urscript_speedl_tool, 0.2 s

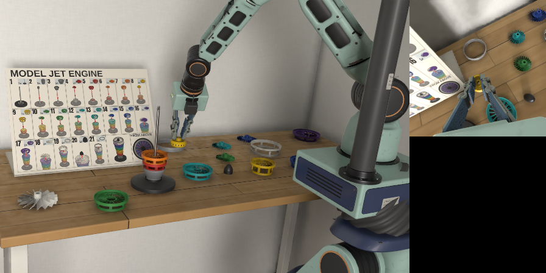R -36 437 1429, -14 86 49, 96 1 26, 16. Base. Camera 1300, 3 30 95, 100 -10 0

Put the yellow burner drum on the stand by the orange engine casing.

speedl(in_tool([0.046, -0.042, -0.214, 0.00, 0.00, 0.00]), a=5)
rq_move(255)
set_base([0.000, 0.000, 0.00])
